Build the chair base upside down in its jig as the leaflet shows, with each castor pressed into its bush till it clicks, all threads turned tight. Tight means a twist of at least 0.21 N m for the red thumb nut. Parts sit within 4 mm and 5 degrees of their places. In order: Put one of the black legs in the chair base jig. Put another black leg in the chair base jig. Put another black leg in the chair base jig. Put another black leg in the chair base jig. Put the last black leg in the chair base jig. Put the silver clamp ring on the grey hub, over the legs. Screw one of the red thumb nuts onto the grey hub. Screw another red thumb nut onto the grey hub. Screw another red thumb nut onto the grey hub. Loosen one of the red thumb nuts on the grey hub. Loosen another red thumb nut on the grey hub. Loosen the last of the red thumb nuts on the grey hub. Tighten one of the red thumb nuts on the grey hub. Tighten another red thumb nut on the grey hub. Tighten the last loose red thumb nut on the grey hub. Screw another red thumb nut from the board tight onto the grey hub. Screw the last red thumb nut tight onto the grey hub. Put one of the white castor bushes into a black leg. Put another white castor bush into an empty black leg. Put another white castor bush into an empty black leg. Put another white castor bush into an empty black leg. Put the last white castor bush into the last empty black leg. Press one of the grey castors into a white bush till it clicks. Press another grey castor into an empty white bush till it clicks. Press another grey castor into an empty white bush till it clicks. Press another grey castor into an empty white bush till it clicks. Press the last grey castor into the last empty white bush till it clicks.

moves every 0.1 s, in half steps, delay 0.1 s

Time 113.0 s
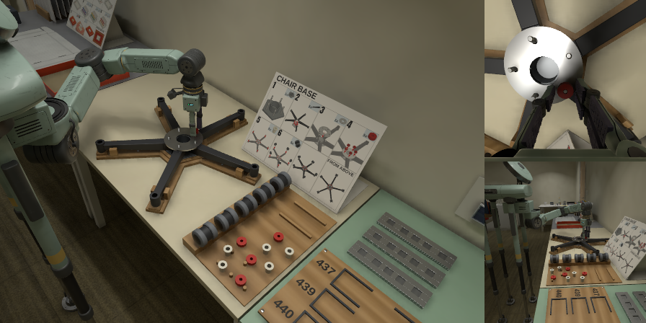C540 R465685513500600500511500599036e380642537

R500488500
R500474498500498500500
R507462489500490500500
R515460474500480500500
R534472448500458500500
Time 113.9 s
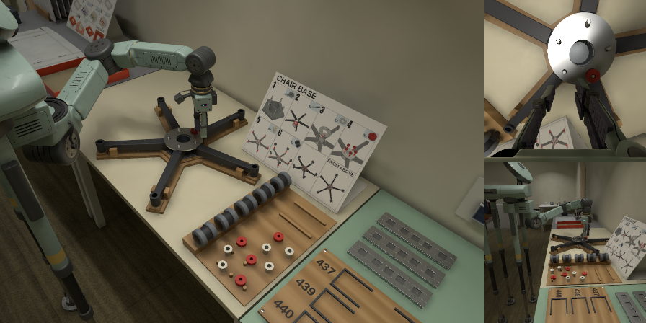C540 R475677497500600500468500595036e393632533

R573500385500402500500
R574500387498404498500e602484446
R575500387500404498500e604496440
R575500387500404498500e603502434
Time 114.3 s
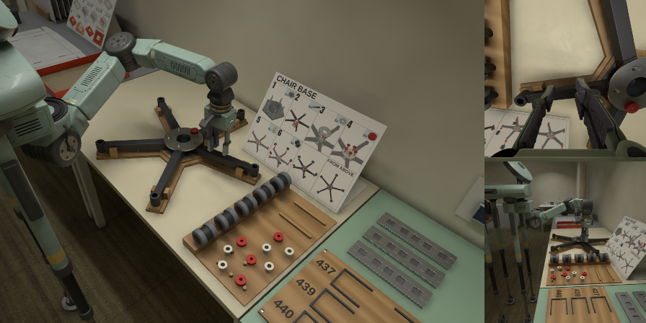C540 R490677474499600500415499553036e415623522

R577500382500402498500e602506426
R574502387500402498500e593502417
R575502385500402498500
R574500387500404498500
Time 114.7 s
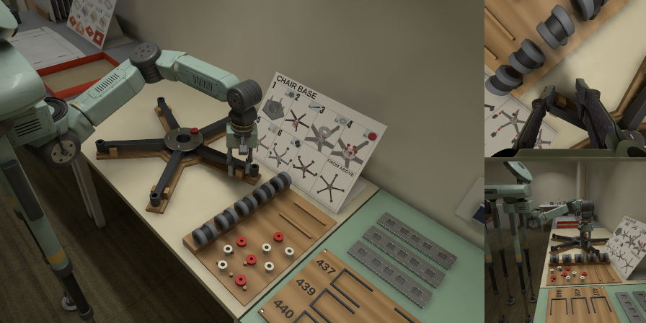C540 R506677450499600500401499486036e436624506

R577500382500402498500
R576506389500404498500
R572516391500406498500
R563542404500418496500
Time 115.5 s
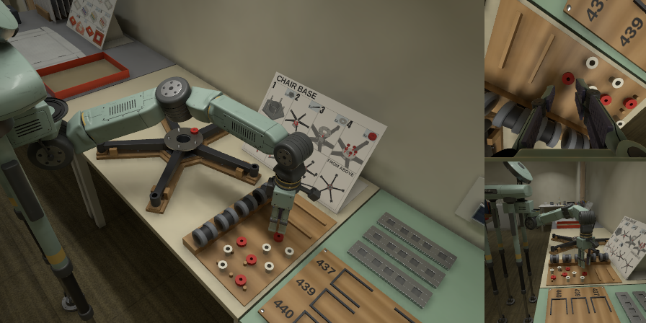C540 R532687410499600500475500403036e460629464

R502508500500498498500
hold
hold
hold
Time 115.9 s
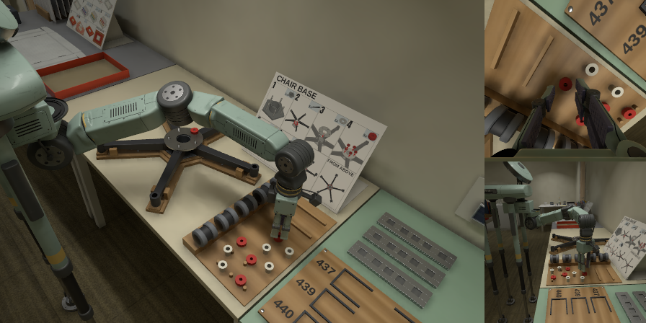C540 R533690409500600500479500402036e460630463

R500506500
R500516500
R500534502
R500544502
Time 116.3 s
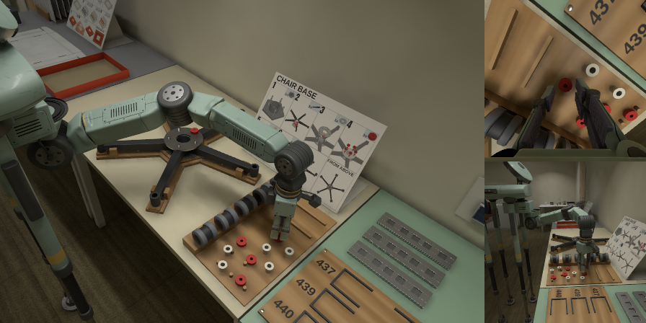C540 R533692409500600500479500402036e461630463

R500540500
R500524498
R500510500
hold
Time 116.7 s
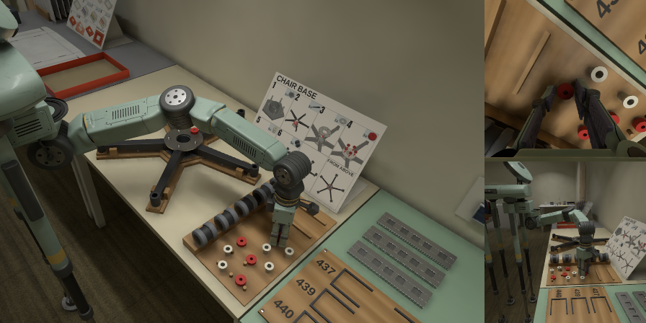C540 R533699408500600500479500402036e461634464

hold
R500500500500500500489
hold
hold
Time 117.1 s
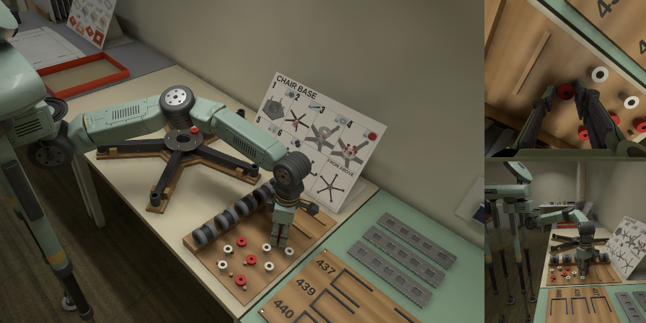C540 R533699409500600500479500402032e461634464

hold
hold
hold
R500490500500500500496
R498476502500498500500
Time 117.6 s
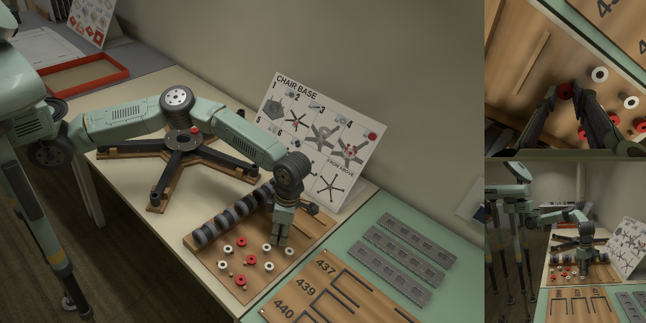C540 R533699409500600500479500402027e461634464

R489444511500490500500
R477418525500480500500
R453406550500460500500
R432418572500440502500e456462594
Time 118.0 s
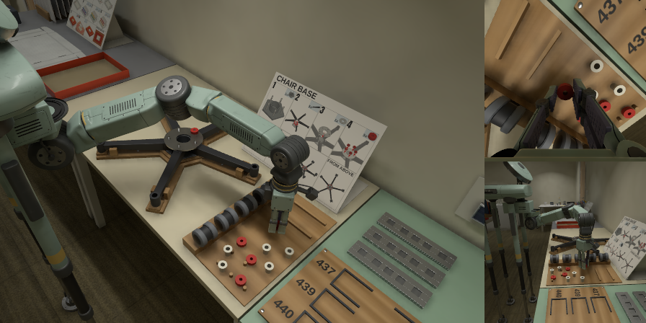C540 R530686412501600500488500401027e459628467

R416444590500426502500e447484619
R411474597498420504500e442504623
R407492599500418504500e431500617
R403500602500414504500e425510613
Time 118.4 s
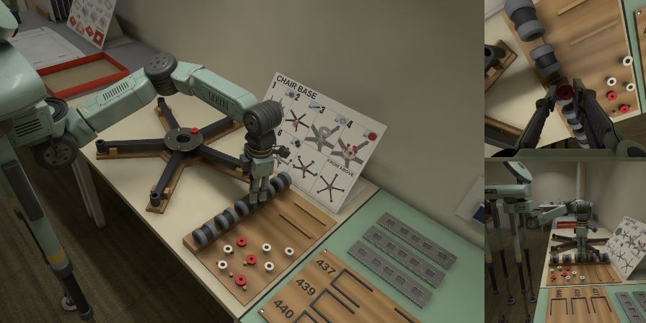C540 R513676430501600500540499408027e448622489

R405502600500416502500e415506604
R407504599498416502500e404500596
R407504599498418502500e401512588
R405504602500416504500e394510579
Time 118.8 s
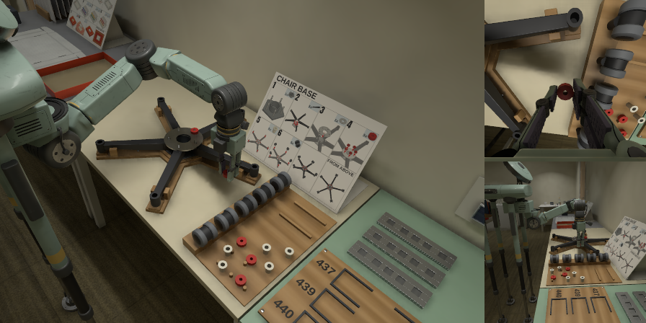C540 R495676448501600500580499440027e430622511

R405506602500416504500e381500570
R405506602500416502500
R407506599498416502500
R405506602498416502500
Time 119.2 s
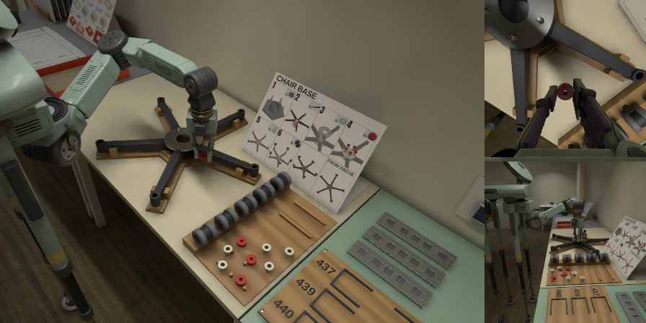C540 R476677469501600500600499495027e406623526

R405504600500416502500e357490520
R405504600500416502500
R416504588500426502500
R428504577500436502500
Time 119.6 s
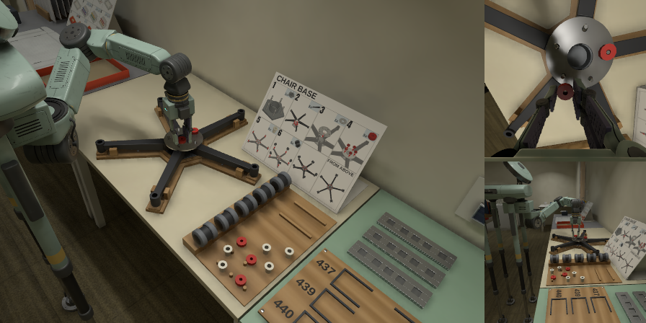C540 R454678491501600500582500558027e376620530

R453500550500458502500
R475500527500478502500
R491500511500492502500
hold
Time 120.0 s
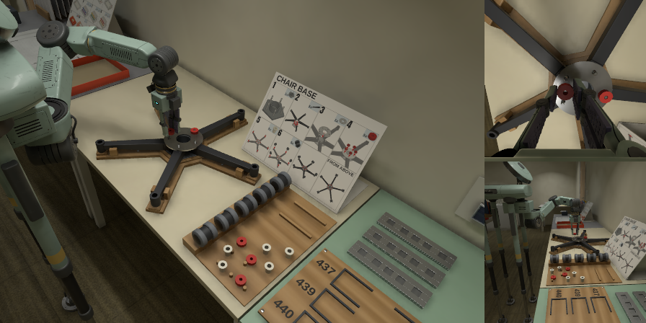C540 R446679500500600500564500577027e360619528

hold
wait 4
R494502505500494498500
R489504509500488498500
R489510509500490500500
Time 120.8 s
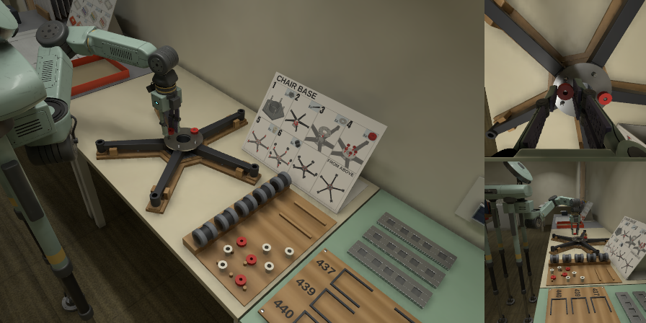C540 R445679501500600500562500578027e359619528

R493518507e493512505
R496526502500498500500
R498526500
R500520500
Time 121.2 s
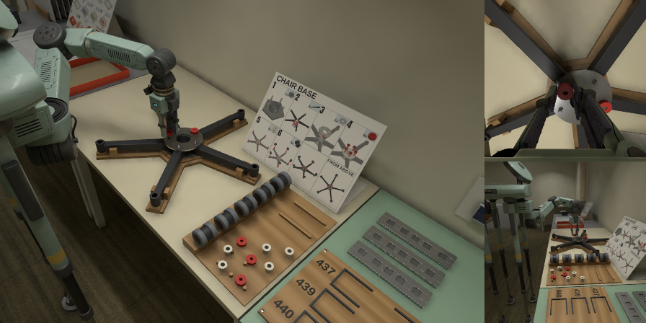C540 R444682502500600500559500581027e357621529

R500514500
R500508500
hold
hold
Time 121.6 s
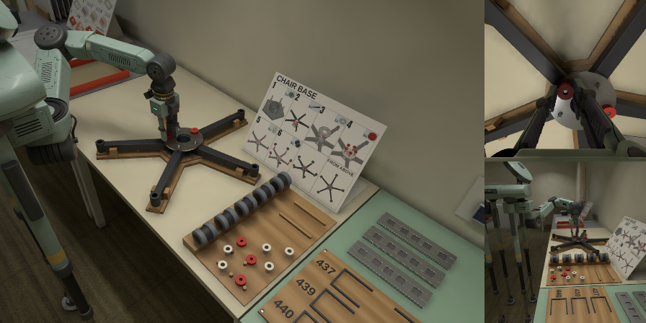C540 R444685502500600500558500581027e357622529

R500502500500546500490
R500502500500592500500
R500502500500618500500e510554521
R500502500500620500500
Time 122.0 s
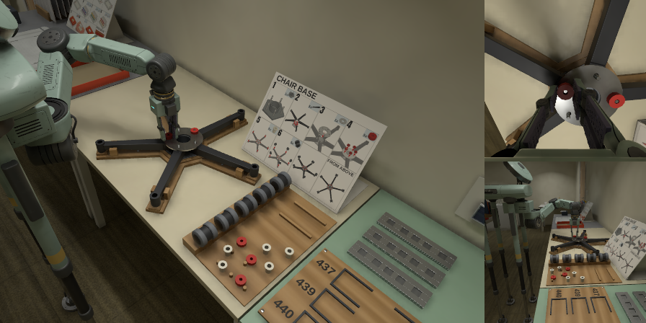C540 R443685502500600500580500560026e357625531

R502502500500620500500
R502502500500618500500e512552517
R502502500500618500500
R502502500500618500500e505518506
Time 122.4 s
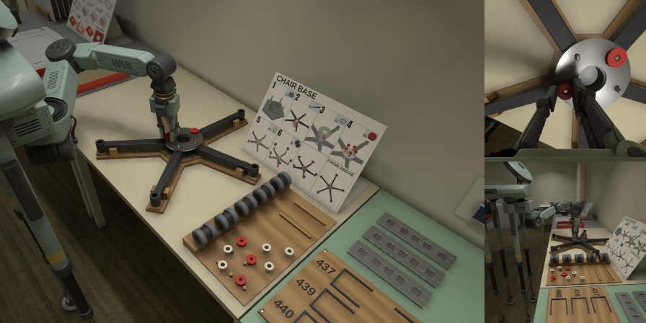C540 R443685502500600500596500472026e360635534

R502502500500622500500
R502502500500620500500e500500500
R502502500500620500500e500498500
R502502498500618500500e500504502
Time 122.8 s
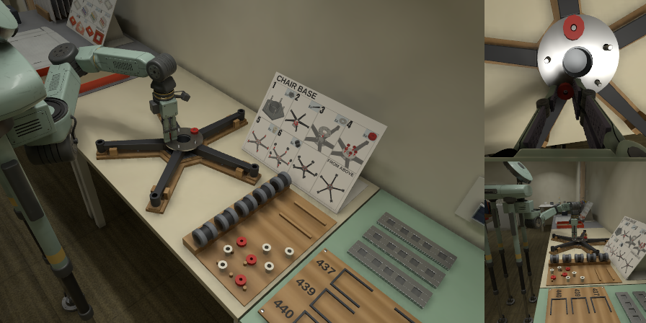C540 R443685503500600500542500409026e361639535

R502502498500616500500e500498500
R502502498500618500500e496498500
R502502498500620500500e496492498
R502502498500618500500
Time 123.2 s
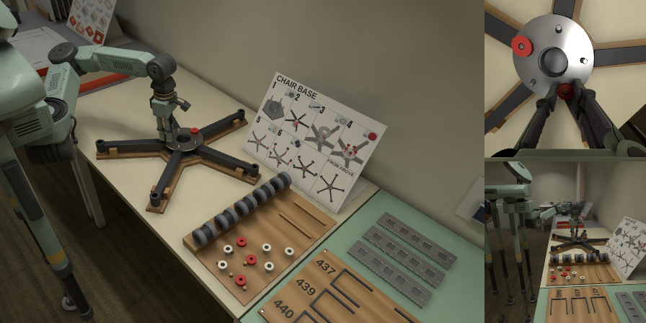C540 R444685503500600500462500408026e360638535

R500502498500620500500e498494498
R500502498500620500500
R500502498500620500500e500494498
R500502498500620500500e500500500
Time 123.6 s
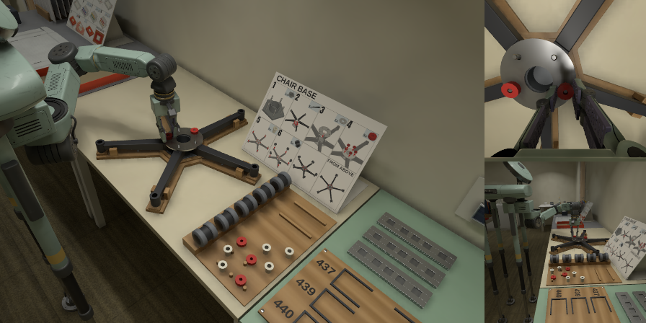C540 R444685503500600500406500466026e360638535

R500502498500620500500e502502500
R500502498500616500500e500502500
R500502498500618500500e502510502
R500500498500616500500e500494498
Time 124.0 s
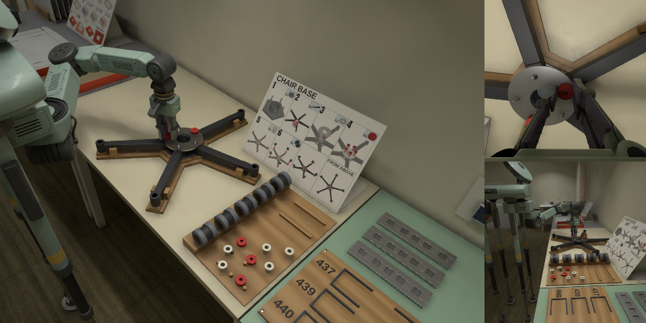C540 R444685503500600500408500539026e360639535

R500500500500616500500e500502500
R500500500500616500500
R500500500500618500500
R500500500500610500500
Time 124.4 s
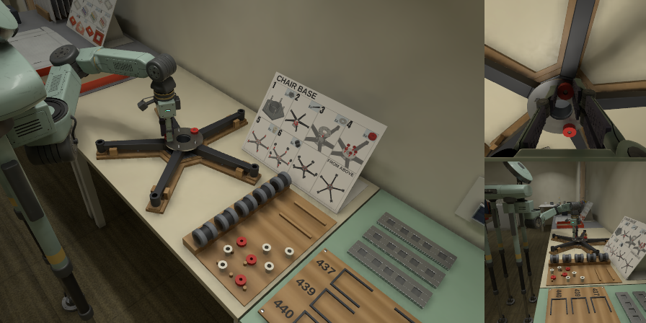C540 R444685502500600500477500597026e361640535

R500500500500570500500
hold
R500500500500504500500
hold
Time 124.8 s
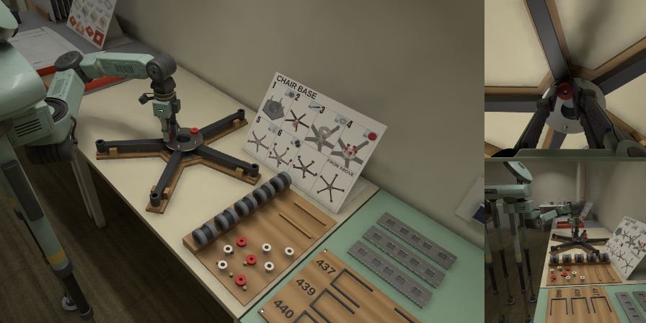C540 R444685502500600500518500598026e363646536

R500500500500494500510
R500500500500454500508
R500500500500410500500
R500500500500386500500
R500500500500382500500e487452489
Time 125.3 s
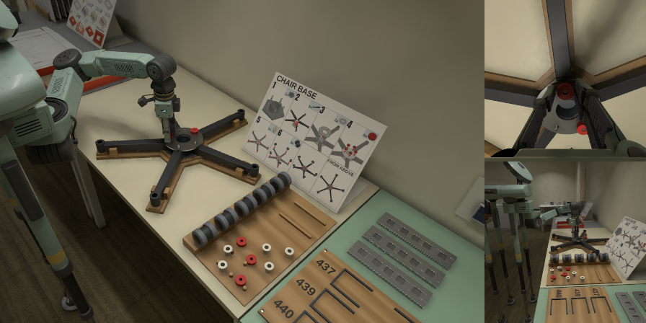C540 R444685502500600500488500599034e362643536

R500500500500382500500
R500500500498382500500
R500500500498384498500
R500500502500384500500
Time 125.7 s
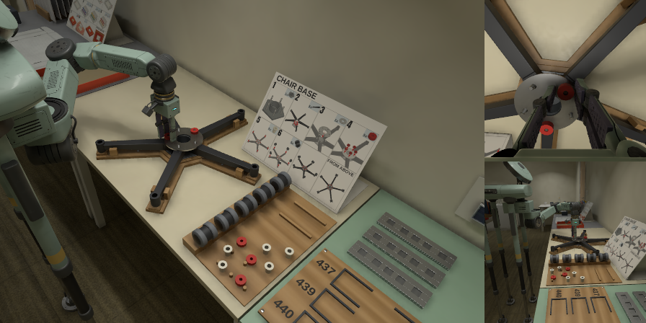C540 R444685502500600500418500557034e360634534

R498500500500384500500
R500500500500380500500e495474491
R500500500500382500500e498490496
R500500500500382500500e500504502
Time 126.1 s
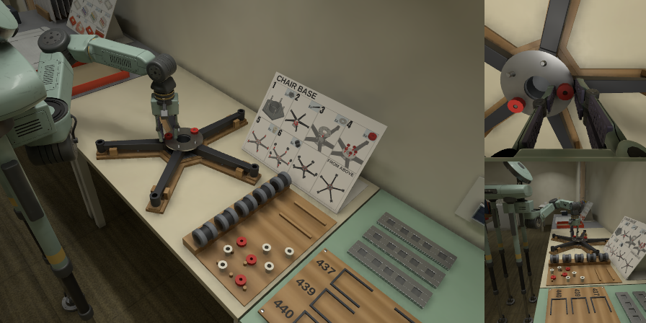C540 R444685502500600500403500477034e358626531

R500500500500384500500e498500500
R500500500500384498500e498504500
R500500500500384500500e498496498
R500500500500380500500e500500500
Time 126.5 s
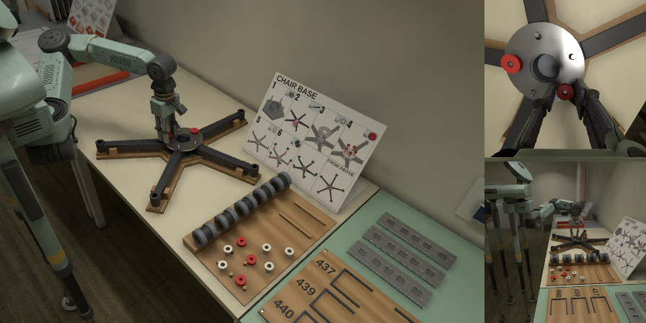C540 R444685502500600500451500413034e358626531

R500500500500382500500e500494498
R500500500500384500500e500500500
R500500500500384500500e500496498
R500500500500382500500e500504502
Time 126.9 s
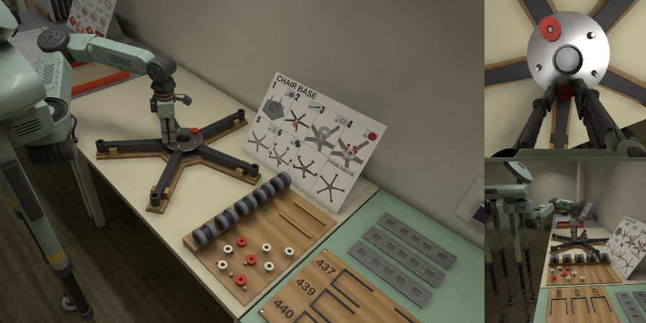C540 R444685502500600500532500405034e358625531

R500500500500382500500e500508504
R500500500500384500500e500504502
R500500500500382500500e500502500
R500500500500384500500e500496498
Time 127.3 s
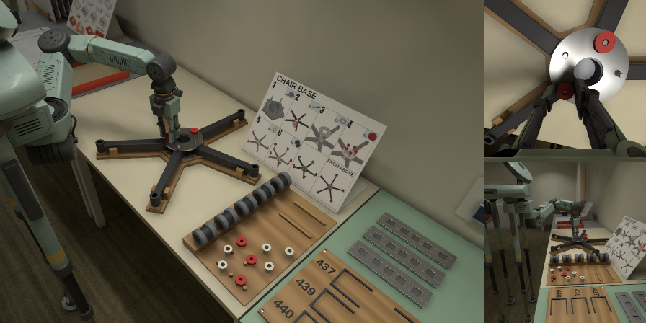C540 R444685502500600500587500452034e358626531

R500500500500382500500e500500500
R500500500500388500485e500500500
R500500500500432500500
R500500500500482500500
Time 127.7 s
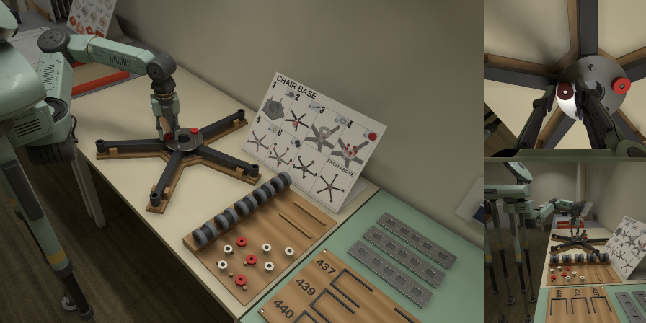C540 R444685503500600500595500532034e358626531

R500500500500544500500
R502500500500590500500
R502500500500614500500e510552519
R502500500500620500490
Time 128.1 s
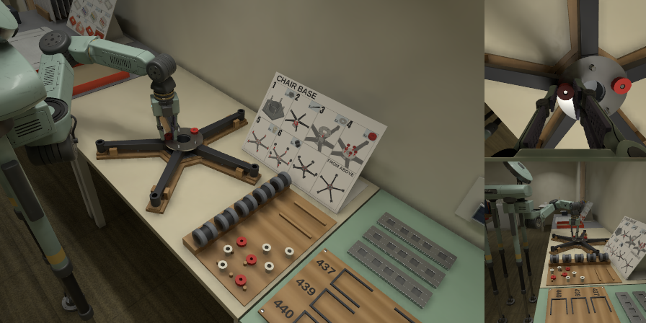C540 R443685502500600500598500522027e358629532

R502500500500618500500
R502500500500620500500
R502498500500616500500e502512504
R502498498500616500500
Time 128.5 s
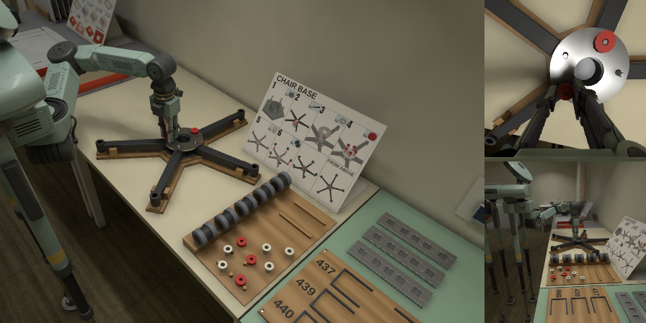C540 R443686503500600500581500442026e360638535

R502498498500620500500e498496500
R500498498500618500500e500500500
R500498498500618500500e496486496
R500498498500618500500e500500500
